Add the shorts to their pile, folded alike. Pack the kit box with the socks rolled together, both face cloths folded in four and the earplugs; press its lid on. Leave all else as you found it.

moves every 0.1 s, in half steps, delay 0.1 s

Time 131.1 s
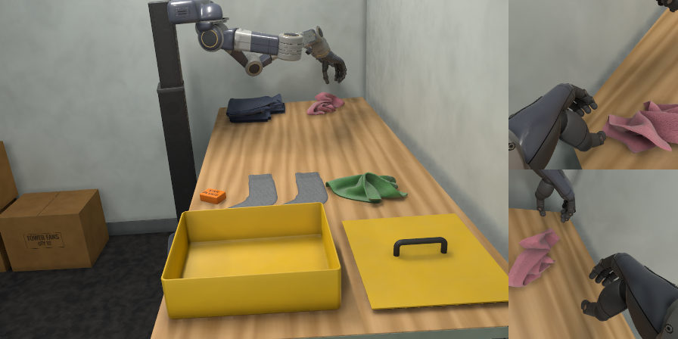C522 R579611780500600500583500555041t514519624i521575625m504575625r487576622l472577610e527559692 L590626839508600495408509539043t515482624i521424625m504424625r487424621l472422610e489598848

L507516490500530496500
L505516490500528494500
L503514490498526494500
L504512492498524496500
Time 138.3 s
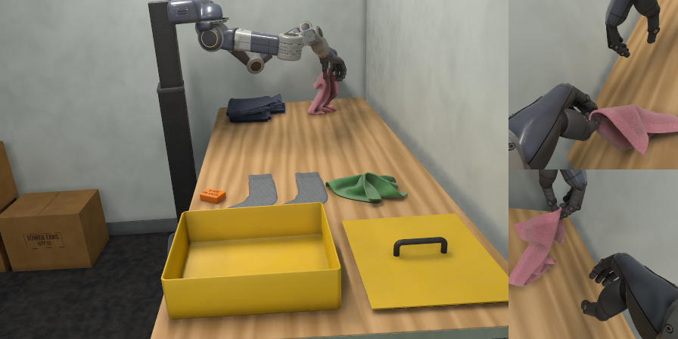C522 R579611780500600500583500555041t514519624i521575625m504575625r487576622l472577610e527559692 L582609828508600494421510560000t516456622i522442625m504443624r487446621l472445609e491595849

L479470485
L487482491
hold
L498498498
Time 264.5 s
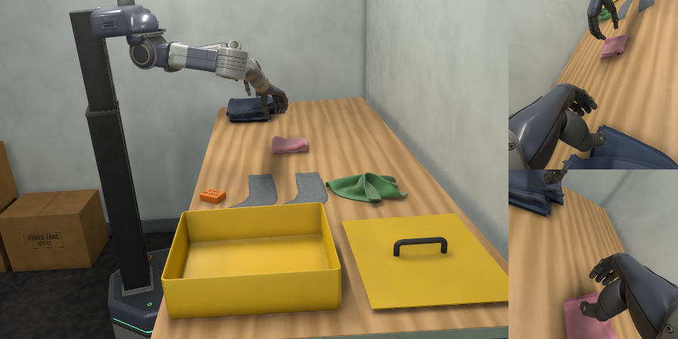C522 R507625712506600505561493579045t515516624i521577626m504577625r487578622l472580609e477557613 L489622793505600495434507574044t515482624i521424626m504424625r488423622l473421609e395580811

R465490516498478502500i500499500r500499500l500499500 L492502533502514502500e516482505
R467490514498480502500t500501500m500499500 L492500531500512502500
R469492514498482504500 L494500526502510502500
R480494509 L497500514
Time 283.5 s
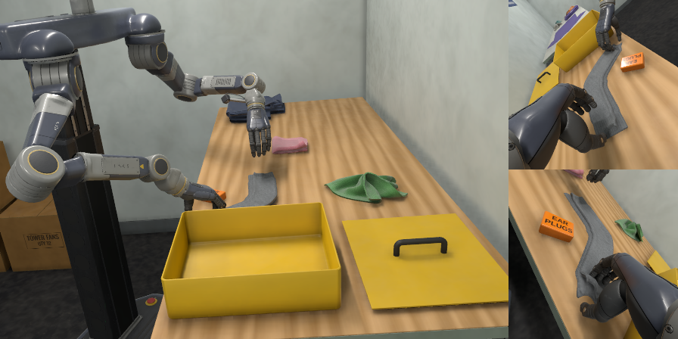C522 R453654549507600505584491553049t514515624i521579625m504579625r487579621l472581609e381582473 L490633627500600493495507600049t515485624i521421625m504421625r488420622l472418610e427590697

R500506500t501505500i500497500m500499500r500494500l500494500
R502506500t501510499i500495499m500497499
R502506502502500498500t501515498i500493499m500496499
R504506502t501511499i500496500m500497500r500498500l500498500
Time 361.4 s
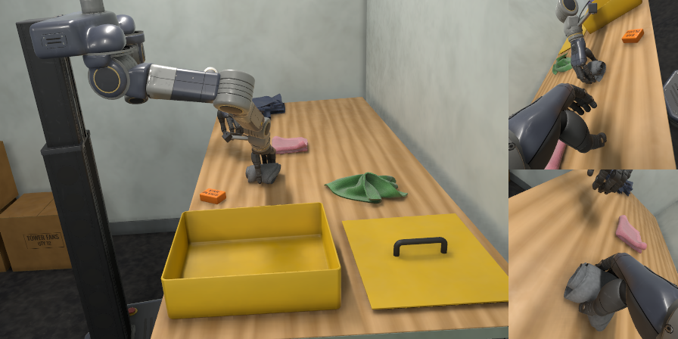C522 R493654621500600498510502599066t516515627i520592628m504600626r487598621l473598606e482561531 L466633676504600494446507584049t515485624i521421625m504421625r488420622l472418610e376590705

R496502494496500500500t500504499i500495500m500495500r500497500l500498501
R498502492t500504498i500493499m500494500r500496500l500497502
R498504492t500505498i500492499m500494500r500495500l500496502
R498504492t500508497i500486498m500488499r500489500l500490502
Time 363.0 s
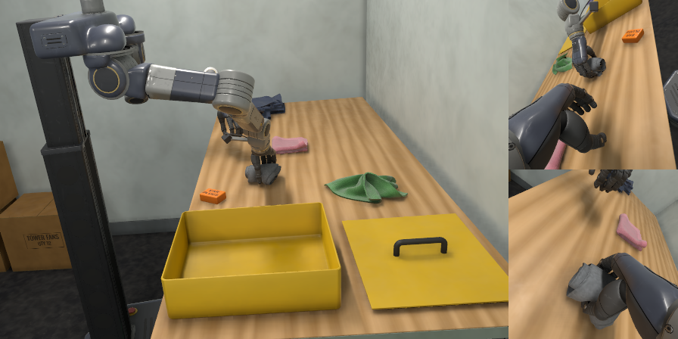C522 R492654619499600498510502599038t515523624i521574625m504578625r487574621l472576609e482561529 L466633676504600494446507584049t515485624i521421625m504421625r488420622l472418610e376590705

Rt500504500m500498500r500497500l500497500
Rt500499501r500496500l500497500
Rr500496500l500497500
Rm500499500
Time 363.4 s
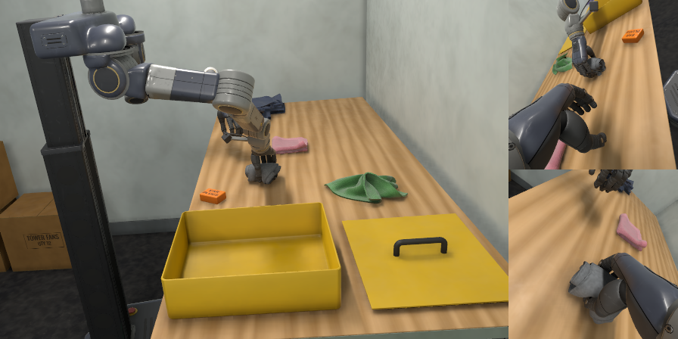C522 R492654619499600498510502599029t516529623i521571625m504575625r487571621l472573609e482560529 L466633676504600494446507584049t515485624i521421625m504421625r488420622l472418610e376590705

Rt499500500l500498500
Rt499499500
hold
Rt500499500r500499500
Ri500501500
R496488498 L500498500500498500500
R496462496e504468496 L506498506500494500500
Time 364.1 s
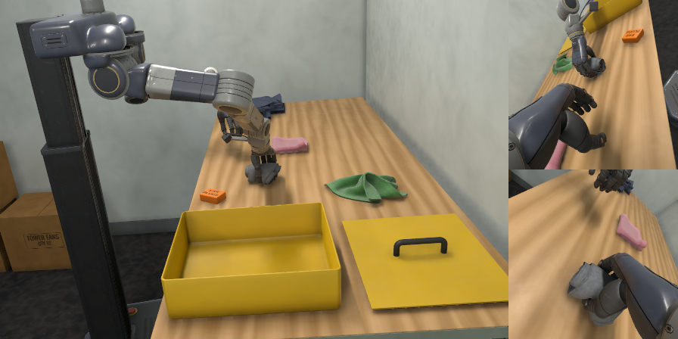C522 R492654619499600498510502599032t515526624i521571625m504574625r487569622l472570609e482560529 L466633676504600494446507584049t515485624i521421625m504421625r488420622l472418610e376590705

R498442494 L511498509500492500500
R496438492498502500500 L511498509500492498500
R493442488498504500500t499500500 L511500511500490498500i500499500
R495444484498506500500e499446488 L513500511500490498500e502502502
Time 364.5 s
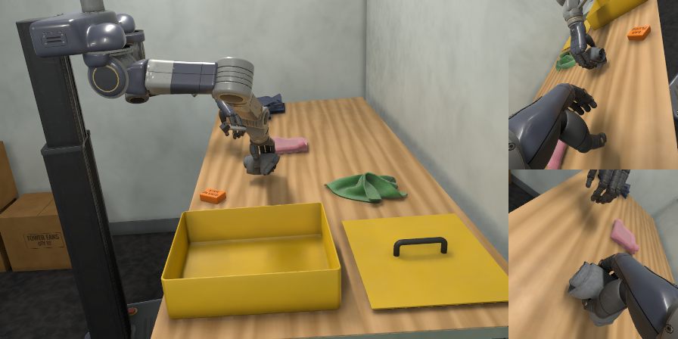C522 R492644618499600497511503599032t516526624i521572625m504574625r487569622l472570609e483551527 L468633678504600494442508581049t515485624i521421625m504421625r488420622l472418610e377590704

R495446476500510500500 L513498509500490500500e508502504
R494444466500514500500 L513498511500490500500
R491446454498514500500 L513498511500490498500
R489448443498516500500 L513498511500490498500
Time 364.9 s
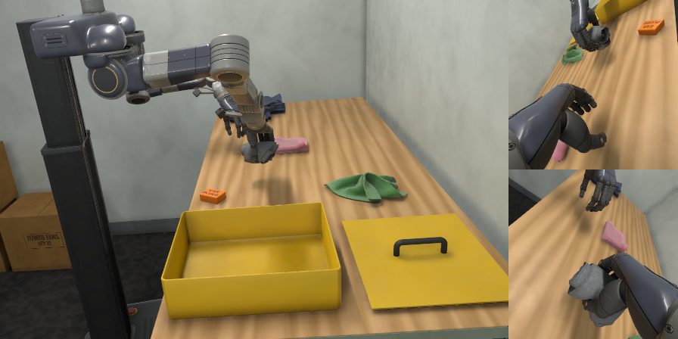C522 R491632613499600497518504598033t515525624i521572625m504574625r487569622l472570609e482538523 L471633681505600494436508576050t515485624i521420625m504421625r488420622l472418610e377590705

R491460448498514502500 L510498507500492500500
R494480472e488512459 L504498502500496500500
R498496492500500500500e496556460
Re496570464
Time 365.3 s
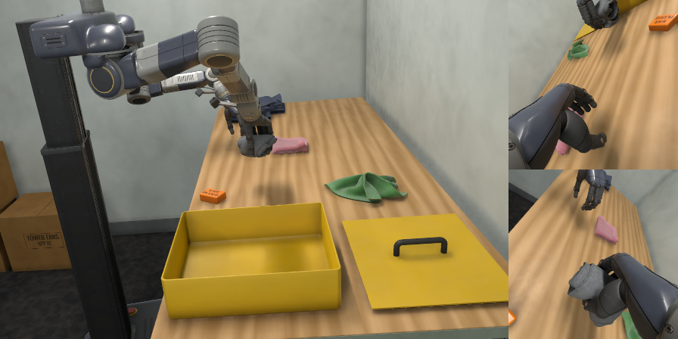C522 R490624603498600495527505596033t515525624i521572625m504574625r487569622l472570609e477531514 L473633683506600494432509572050t515485624i521420625m504421625r488420622l472418610e378590704

Re494568472
Re492572474 L498498498
Re489574479
R496496496500502500500e485574481 L500498500500498500500t500501500r500499500l501499500
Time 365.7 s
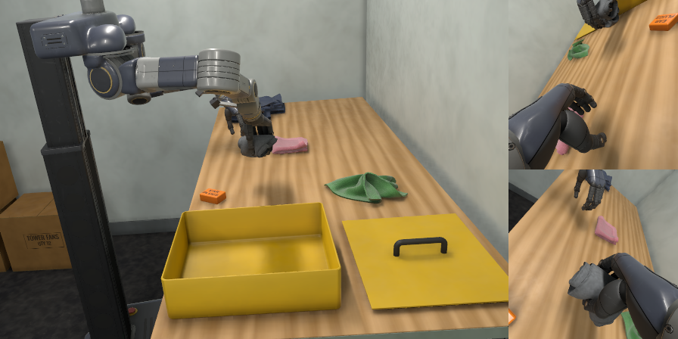C522 R490624604499600496526505596033t515525624i521572625m504574625r487569622l472570609e476546507 L473633683506600494431509572050t515485624i521420625m504421625r488420622l472418610e378591705

R494486470500508500500e472554464 L504498504500494500500
R491474442500514500500 L510500507500492498500
R490474428498516500500 L515498509500490498500
R490484428498518500500 L515498509500488500500
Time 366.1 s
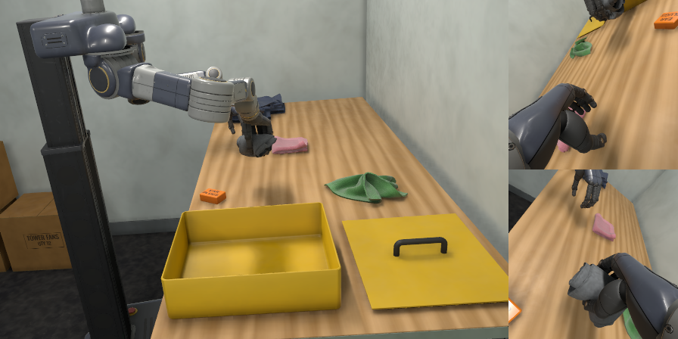C522 R489621597498600496532505595033t515525624i521572625m504574625r487569622l472570609e470556498 L475633684507600494429509570050t515486624i521420625m504421625r487419622l473417610e378591704

R490490428498520502500 L515498511500488500500
R490492430498520502500 L515498511500488498500
R491494454498512500500e460518466 L508500506500492498500
Re473560488
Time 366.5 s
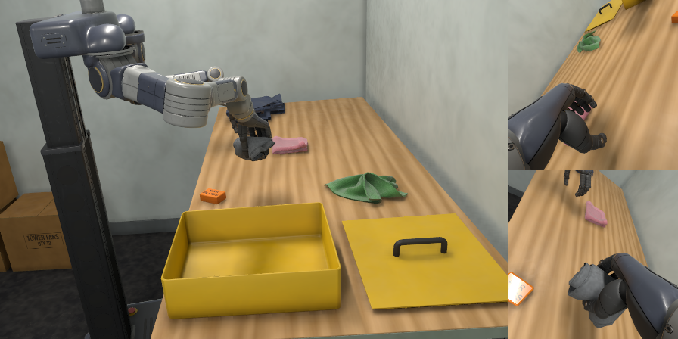C522 R487618582497600495545506589033t515525624i521572625m504574625r487569622l472570609e459554485 L479633687508600494423510563051t515486624i521420625m504421625r487419622l473417610e380591704

Re480582503
R500500500e479584511
Re479582519
R498498498500502500500e477582523
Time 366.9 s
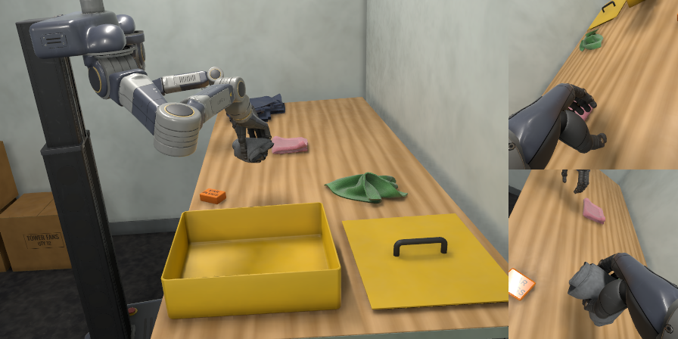C522 R487618580497600494547506588033t515525624i521572625m504574625r487569622l472570609e453570485 L479633687508599494422510562051t515486624i521420625m504421625r487419622l473417610e380591704

Re476578529
R498500500500500500500e476574535
R500500500e476570539
Re477568545
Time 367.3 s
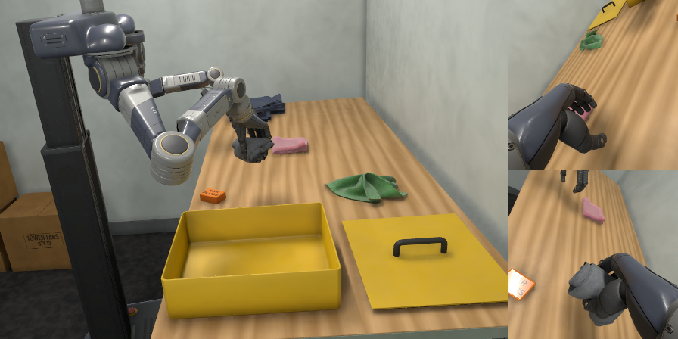C522 R487618580497600495547506588033t515525624i521572625m504574625r487569622l472570609e447587491 L479633687508599494422510562051t515486624i521420625m504421625r487419622l473417610e380591704

Re477564549
Re479558551
Re479552553
Re479546553 Lm500499500
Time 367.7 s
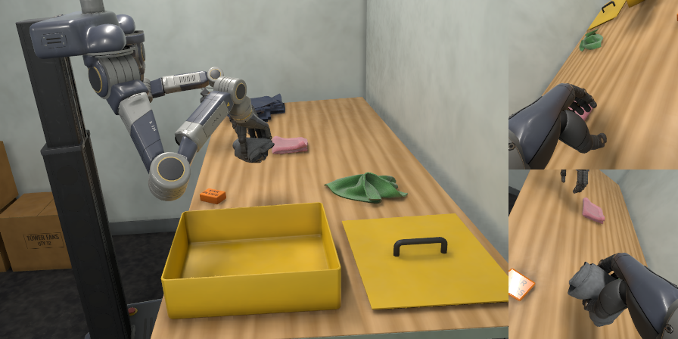C522 R487618580497600495547506588033t515525624i521572625m504574625r487569622l472570609e442601501 L479633687508599494422510562051t515486624i521420625m504421625r487419622l473417610e380591704

R495498478498506500500e470534536 L502498502500496500500
R491494444498514500500e456522507 L510498505498492500500
R489492420498520500500e449516489 L514498505498488498500
R489494414498522502500e447512487 L514498505500488498500
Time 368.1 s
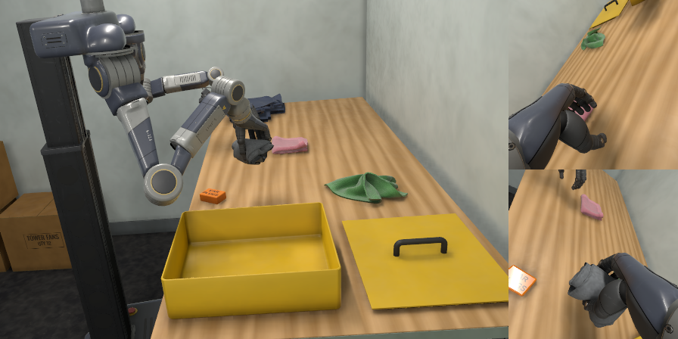C522 R486617574496600494551507585033t515525624i521572625m504574625r487569622l472570609e434609508 L480633688508599494420510560051t515486624i521420625m504420625r487419622l473417610e380591704

R489494414498522502500e449510491 L514498507500488498500
R489494414498522502500e452510495 L515498509500486498500
R487496415498522502500e456508497 L514498507500486498500
R487496415498522500500 L514498507500488496500
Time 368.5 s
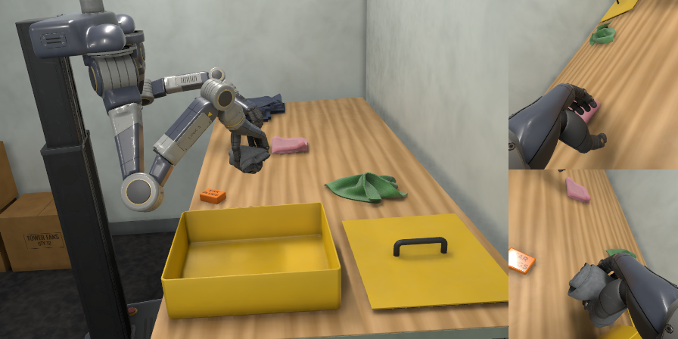C522 R484616555494600494565508575033t515525624i521572625m504574625r487569622l472570609e422612507 L484633689510599494415512551051t515486624i521420625m504420625r487419622l473417610e381592704

R489498414496522500500 L514498507500488496500
R489498416496522502500 L512500505500488498500
R489498416498522502500 L514500505500488498500e504498502
R487500417498522502500 L514500505500488498500e504498502
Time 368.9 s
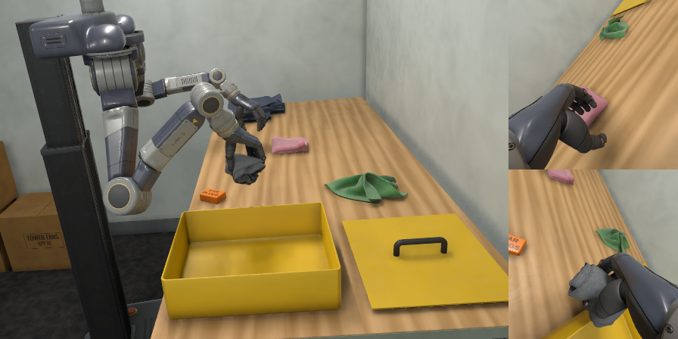C522 R482616537492600494577510563033t515525624i521572625m504574625r487569622l472570609e413614507 L487633691513599494411514543051t515486624i521420625m504420625r487419622l473417610e382593703

R487500419498522504500 L512498505500488498500e504502500
R487502419498522504500 L512498505500488498500e504504498
R489502416498522502500 L514498505500488496500e504504498
R489502416498520502500 L512500505500488496500
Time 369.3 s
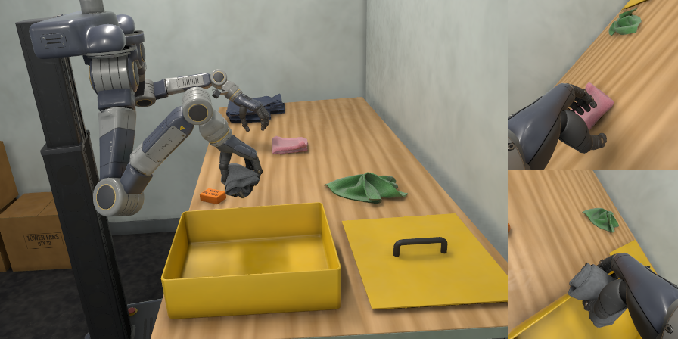C522 R480616519489599495586512549033t515525624i521572625m504574625r487569622l472570609e408613507 L491633692514599495407515535051t515486624i521420625m504420625r487419622l473417610e383593704

R487502421498520504500 L512500503500488498500
R487502423498522504500 L512498503500488498500
R488504425498520502500 L512498503500488498500
R488504431498520502500 L510498503500490498500
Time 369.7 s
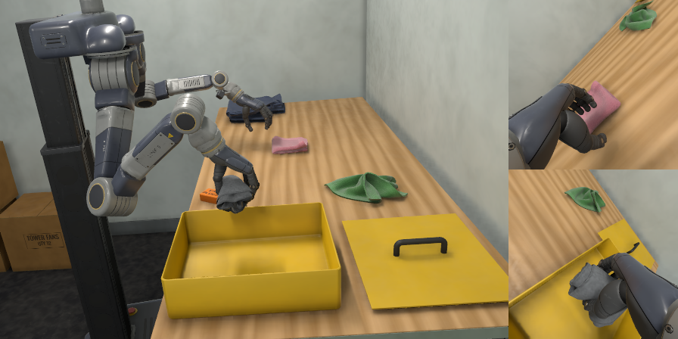C522 R478617501486599496593515534033t515525624i521572625m504574625r487569622l472570609e406612504 L494633694517599496405517526051t515486624i521420625m504420625r487419622l473417610e384594703

R488504435498520502500e502498496 L510498503500490498500
R490504436498520502500e510502501 L510500503500490498500
R491510442498518504500e512502503 L510500501498490498500
R489516447498516506500e512502503 L510500501498490498500
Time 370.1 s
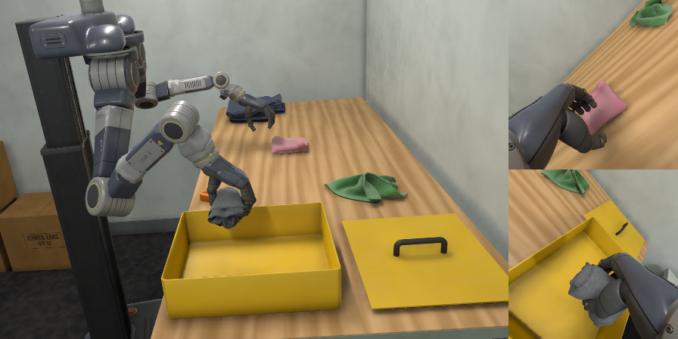C522 R476618486484599498597516520033t515525624i521572625m504574625r487569622l472570609e406611503 L497633694518598497403518518051t515486624i521420625m504420625r487419622l473417610e386595702

R489526451498514506500e508504506 L508498502500490498500
R491536454498512506500e511508513 L508498502500490498500
R491544456498512506500e511510517 L508498502500490498500
R492548460498512506500e507508516 L508500502500492498500
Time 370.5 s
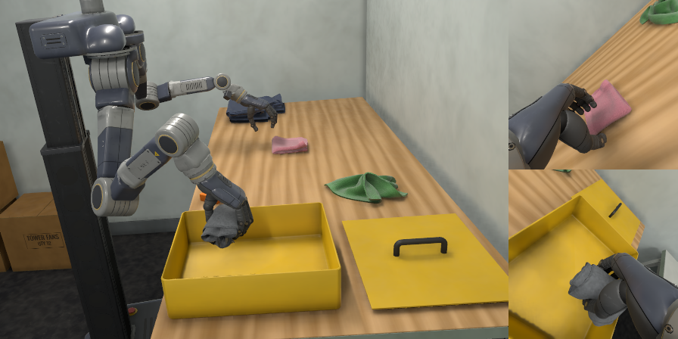C522 R474624475479598499597521509033t515525624i521572625m504574625r487569622l472570609e408612504 L499633695519598498403520511051t515486624i521420625m504420625r487419622l473417610e387596701

R492534472498508504500e505506512 L506498500500494498500
R495514488
R498502498498502500500
hold
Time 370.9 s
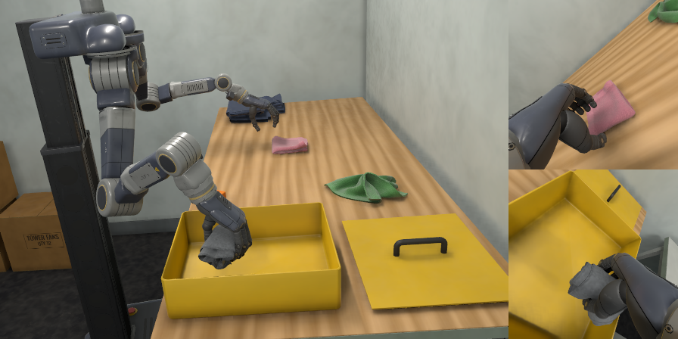C522 R472631469476597500597524503033t515525624i521572625m504574625r487569622l472570609e409613507 L501633695521598499402521506051t515486624i521420625m504420625r487419622l473417610e388597701

hold
L498500500
R498498500
R498498502 L498500500
hold
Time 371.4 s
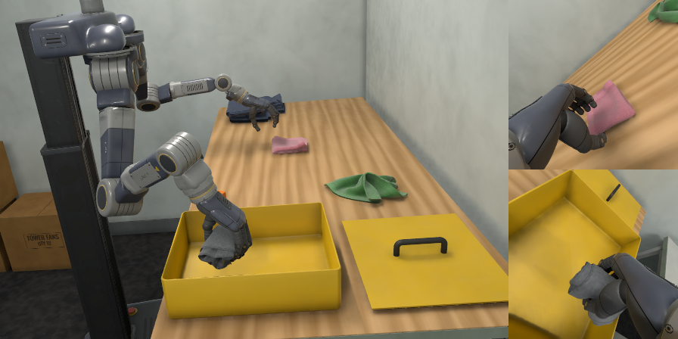C522 R472631469476597499597524502033t515525624i521572625m504574625r487569622l472570609e409614507 L501633695521598499402521506051t515486624i521420625m504420625r487419622l473417610e388597701

hold
hold
L498500500
hold
hold
R498498500
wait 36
R492510500e505508514
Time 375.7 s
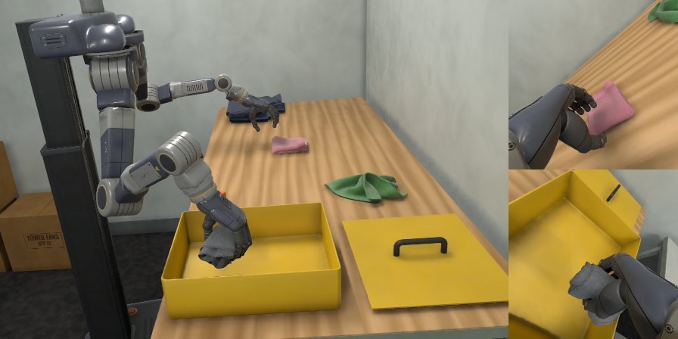C522 R472631469476597499597524502033t515525624i521572625m504574625r487569622l472570609e409614507 L501633695521598499402521506051t515486624i521420625m504420625r487419622l473417610e388597700

R486522501500500498500e506514528
R484528501e502514530
R484530499e502512530
R484534499500500498500e504512532
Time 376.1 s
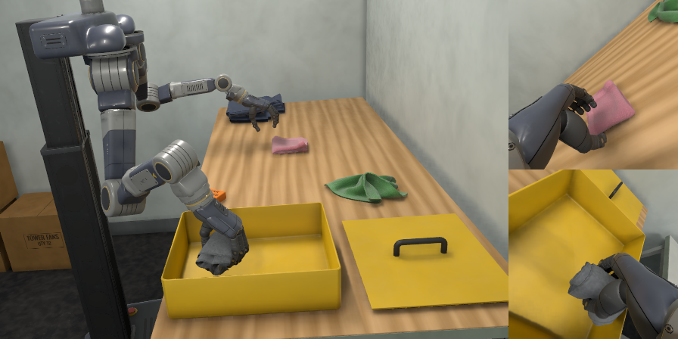C522 R470636469476597499597524502033t515525624i521572625m504574625r487569622l472570609e410616512 L501633695521598499402521506051t515486624i521420625m504420625r487419622l473417610e388597701

R488534501e506512534
R488534501500500498500e508510534
R490536501500500496500
R492536500500500496500
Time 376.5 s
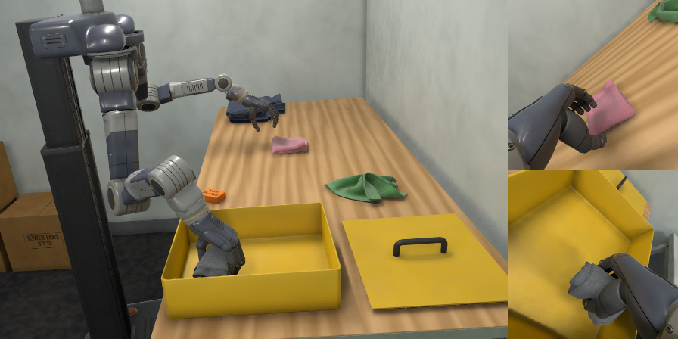C522 R468644469478598500598522502033t515525624i521572625m504574625r487569622l472570609e411619519 L501633695521598499402521506051t515486624i521420625m504420625r487419622l473417610e388597701

R492534500500500494500
R494530500500500494500e503506524
R496526500500500496500e505506520
R498516500 L498498500
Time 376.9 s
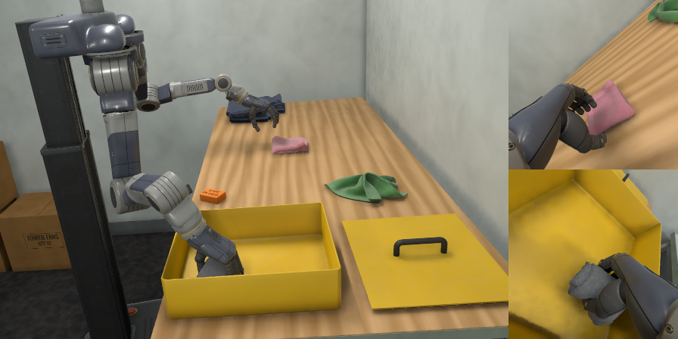C522 R467651469482598500598518502033t515525624i521572625m504574625r487569622l472570609e410620525 L501633695521598499402521506051t515486624i521420625m504420625r487419622l473417610e388597700

hold
hold
hold
R498498498500500498500t500499500
R498500498500500496500t500497500i500501500m500501500r500503500l500503500
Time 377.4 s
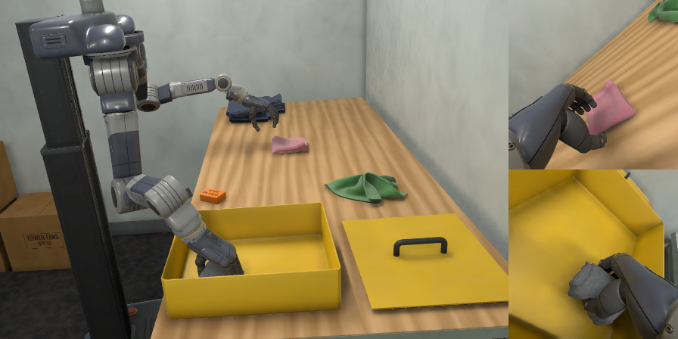C522 R467652469482598499598518502033t515525624i521572625m504574625r487569622l472570609e411620526 L501633695521598499402521506051t515486624i521420625m504420625r487419622l473417610e388597701

R500500500500500496500t500490501i500507501m500506501r500510500l500511500
R500500500502500496500t500493500i500504500m500503500r500508500l501508500
R500500500502500496500t500489500i500511500m500508500r500512500l501511500
R498500500500500496500t500497500i500505500m500501500r500503500l500503500
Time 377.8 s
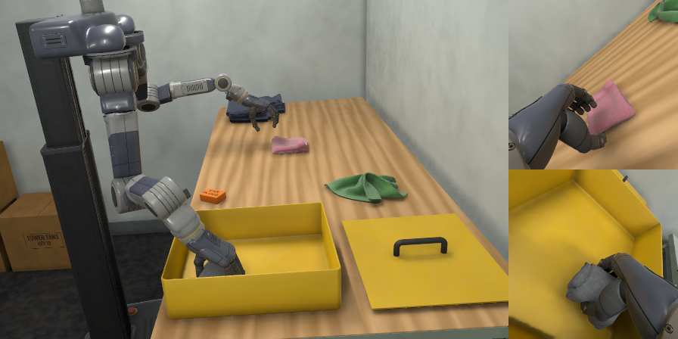C522 R467652469485599500599515502045t515517624i521577625m504578625r487577622l472579609e410621527 L501633695521598499402521506051t515486624i521420625m504420625r487419622l473417610e388597701

R498500500500500496500t500492500i500512499m500507500r500508500l500506500
R500500500500500496500t501497500i500507499m500503500r500503500l500503500
R500500500500500496500t501492500i500511499m500508500r500508500l500508499
R498500500500500496500t500497500i500502500m500503500r500503500l500503499
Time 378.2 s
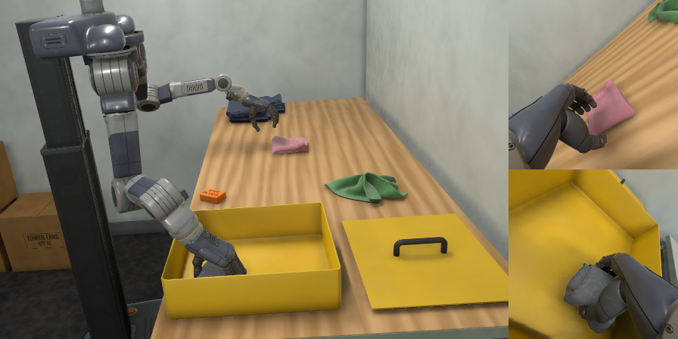C522 R467652469488599500599512502062t515510624i521588625m504584625r487585622l472587610e410621527 L501633695521598499402521506051t515486624i521420625m504420625r487419622l473417610e388597701

R498500500500500496500t500493500i500503501m500507500r500507500l500505499
R500500500500500496500t500496500i500499501m500504500r500503500
R500500500500500496500t500493500i500504500m500507500r500506500l500506498
Rt500496500i500502500
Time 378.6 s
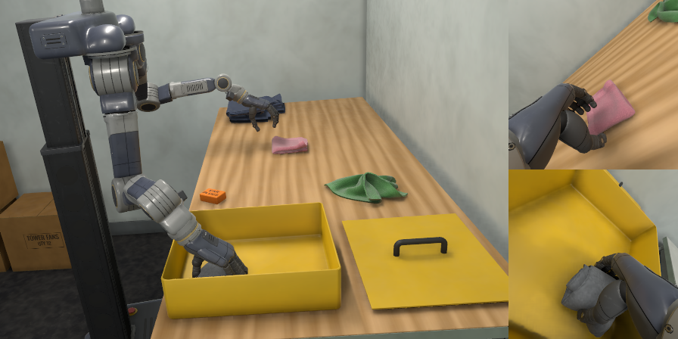C522 R468653470491600500600509502073t515503624i521592625m504591625r487592622l472593608e410621528 L501633695521598499402521506051t515486624i521420625m504420625r487419622l473417610e388597701

R498500498500500496500t500494500i500506500m500507500r500506500l500505498
R500500498502500496500i500503500
R500500500502500496500t500495500i500505500m500505500r500505500l500504498
R498500500500500496500t500496500i500504500r501504500
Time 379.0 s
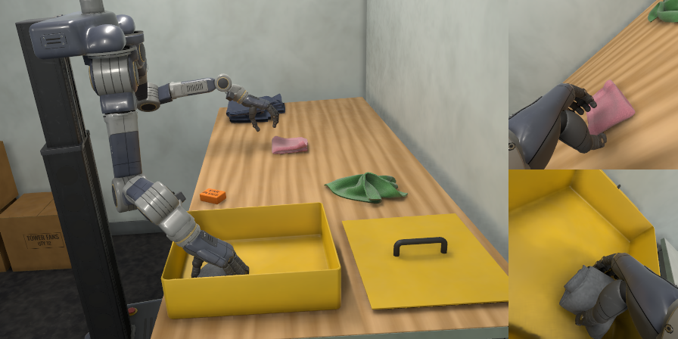C522 R468653469494600500600506502087t515496624i521597625m504598625r487598622l472598606e410621529 L501633695521598499402521506051t515486624i521420625m504420625r487419622l473417610e388597701

R498500500500500496500t500495499i500505500m500504500r501505500l500504498
hold
R498500500500500498500
R498496500m500501500
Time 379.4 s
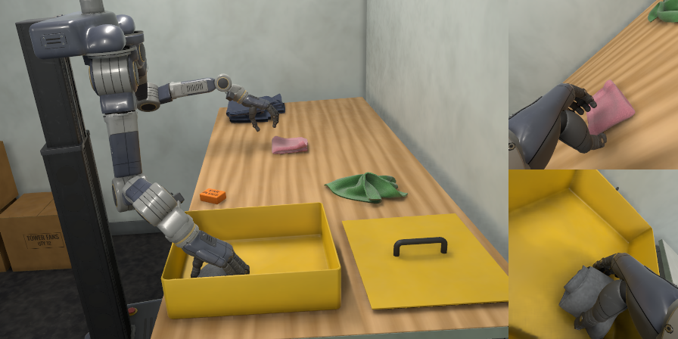C522 R468653469496600500600504502096t515491624i521603625m504603625r488603622l472602603e410621530 L501633695521598499402521506051t515486624i521420625m504420625r487419622l473417610e388597701

R500476500e510498495
R502454500
R504442502
R504436504
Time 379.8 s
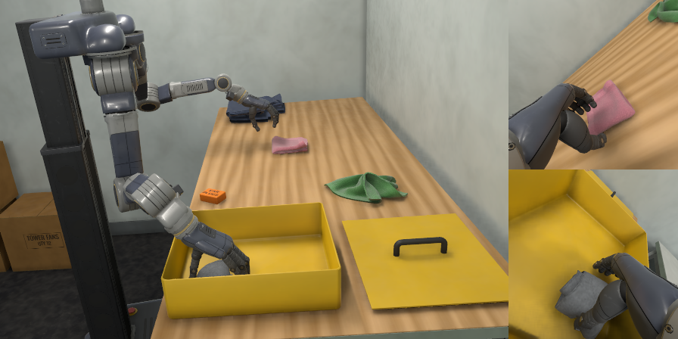C522 R468646470497600500600503502096t515490624i521603625m504603625r488603622l472603603e411621529 L501633695521598499402521506051t515486624i521420625m504420625r487419622l473417610e388597701

R507434510500498498500
R509434514
R511436519502496496500
R513440525
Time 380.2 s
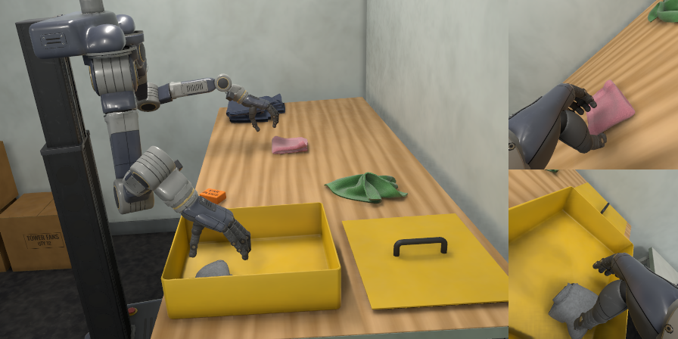C522 R471632472498600499600502504096t515490623i521603625m504603625r488603622l472603603e413620524 L501633695521598499402521506051t515486624i521420625m504420625r487419622l473417610e388597700

R514446527502498498500e501494480
R512454527500498498500
R505474516500498498500
R500492506
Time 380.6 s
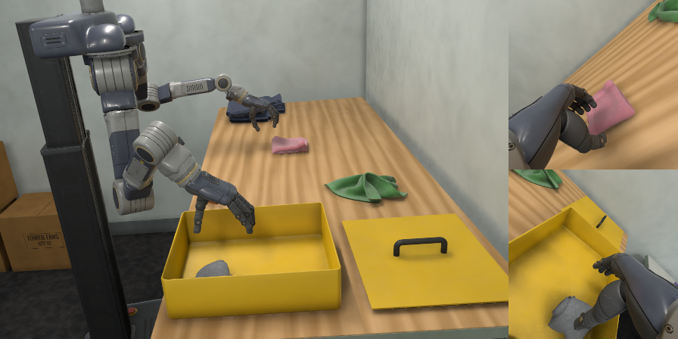C522 R474621478500600500600500506096t515490623i521603625m504603625r488603622l472603603e413619520 L501633695521598499402521506051t515486624i521420625m504420625r487419622l473417610e388597700

hold
hold
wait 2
R505484512500498496500t500505501m500499500r500497500l500498501 L502510500
R511468525502494492500t500509502i500498500m500498500r500495500l500496502 L506520500500500498500
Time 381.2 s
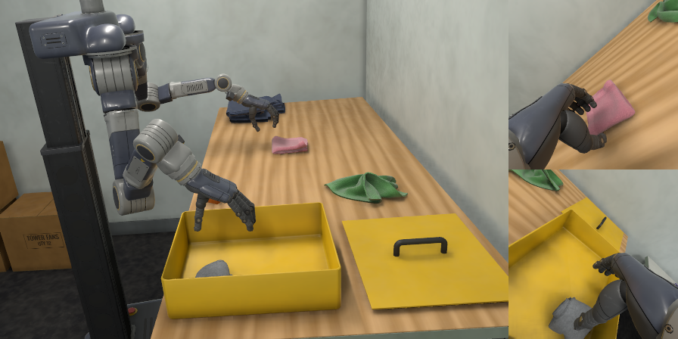C522 R474620478500600500600500506096t515490624i521603625m504603625r488603622l472602603e414618520 L501633695521598499402521506051t515486624i521420625m504420625r487419622l473417610e388597700

R516462531501492490500t500506500m500496500r500498500l500498501 L508526500
R516462533501492490500t500505500i500493500m500495500r500496500l500496502 L508528500500498498500m500501500
R516464537501492490500i500495500m500495500r500496500l500494503 L510530499
R516470539501492490500t500505500i500492500m500491500r500493500l500493503 L510532499500498498500
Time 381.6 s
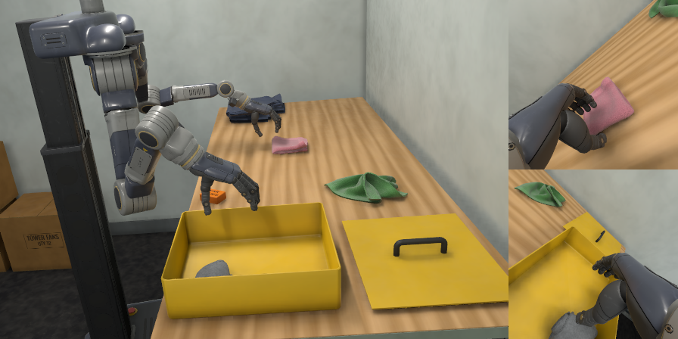C522 R478612486508600501599492512084t515499624i521597626m504598625r488598622l472598606e415618519 L503640695522598498403522505051t515486624i521420625m504420625r487419622l473417610e389599699

R516478541501492490500t500505500m500495500r499496500l500498501 L510530501e508506496
R519484545501492490500t500505500i500495500m500495500r499496500l500497501 L510530499502500496500r500501500l500501500e508504498
R521490549504492492500t500504500i500495500m500495500r500496500l500496501 L508526500502500496500
R521494551504492492500t500503500i500498500m500498500r500493500l501495502 L506524498
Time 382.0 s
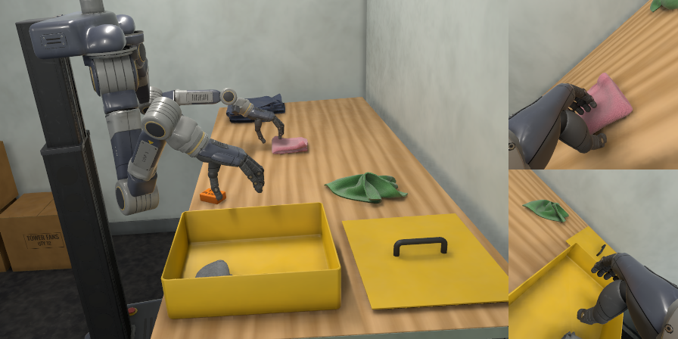C522 R482608495515599503597485518071t515504624i521590625m504591625r487592622l472592608e416619521 L506647695524597499403524505051t515486624i521420625m504421625r487420622l473418610e391600697

R521496551502492492500t500509500i500496500m500498500 L504524500
R521494551502490494500t500501500i499500500m500499500r500495500l500497500 L500522500
R521494553504490494500t500504500i500497500m500497500l500497500 L498518500
R521496555504492492500i500497500m500497500r500497500l500499500 L498514500
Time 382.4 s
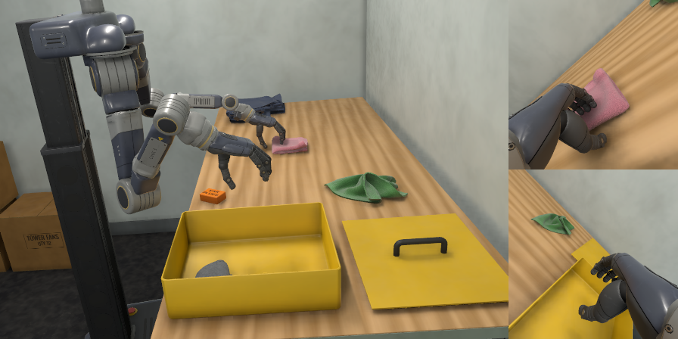C522 R488607507519598505595480524063t515509624i521587625m504588625r487585622l473587610e415620525 L507652695524597499403524505051t515486624i521420625m504421625r488420622l473418610e392602696

R521496555502492492500i500495500m500495500l500498500 L498508498
R521498557502490492500i500499500m500499500r500497500l500497500 Lt500497500i500503500m500502500r500502500l500502500
R521498557502492494500t500507500i500497500m500498500 L502508500500500498500t501496500i500502500m500501500r500506500l500506500
R521498557502492494500t500503500i500496500m500495500r500497500l500497500 L502508500500500496500t501491500i500505500m500502500
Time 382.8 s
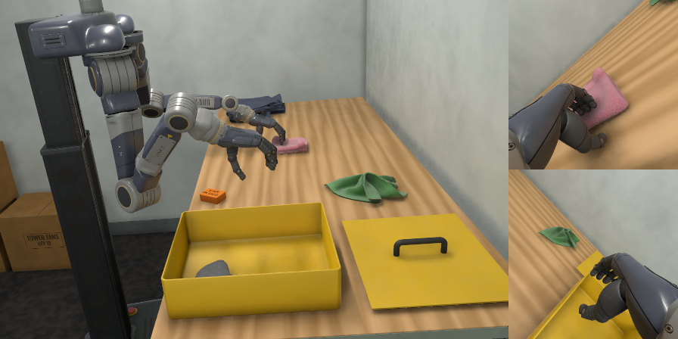C522 R493606520524597508592474530057t515512624i521583625m504584625r487582622l473584609e414621529 L507652695524597499403524505049t514486624i521421625m504421625r488421622l473420610e392602696

R521498557504492494500 L502508498500500494500t501486498i500507499m500504499r500504500
R521498555504492494500t500501500i500496500m500495500r500497500l500497500 L504508498500500494500t501490499i500505499r500503500l500502500
R519498553502492494500t500504500i500498500m500501500 L504506500500500494500t501491498i500507499m500505499r500504500l500504500
R517498551502492494500t500509499i500496500m500499500r500497500l500498500 L502502500500500494500t500497500i500504500m500503500r500504500
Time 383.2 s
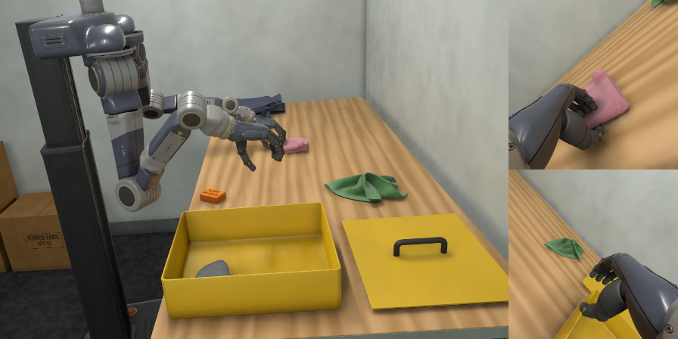C522 R498606532528595512589470535048t515516624i521578625m504579625r487579622l473580609e414621532 L508653695528596499404528505032t516473623i521427624m504426624r488427622l473425610e392603695

R515498547502494494500t500501500i500499500 L500502498500500492500t500494499i500506499m500504500r500504500l500504500
R515498543502494494500t500504499i500496499m500496499 L500502498500500492500t500494499i500506499m500503500r500503500
R508498526t500496500i501500500m500497500 L500502498500500492500t500494499i500506499m500504500r500503500l500503500
R500500508t500497500i500501500 L502502498500500492500r500503500l500503500
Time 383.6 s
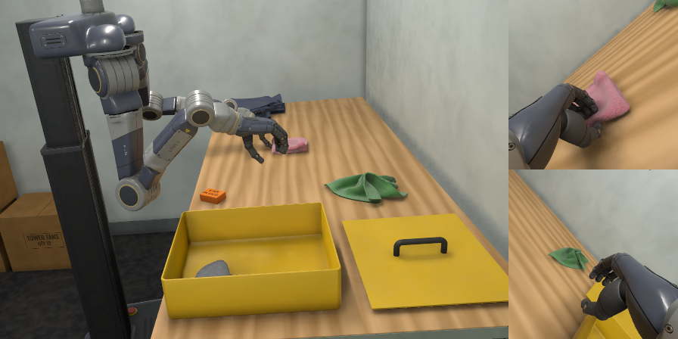C522 R501605543531594514586466539040t515521624i521575625m504577625r488577622l473579609e413621534 L509653695533594499406533505020t516467622i521432624m504430624r488432622l473429610e391604694

L502502498500500492500t500496500i499504500m500503500r500503500l500503500
L500502498499500490500i499504500m500503500r500503500l500503500
L502502498497500488500t500496499i500504499m500503500
L502502498497500486500t500496499i500505499m500504500r500503500l500503499e494502498
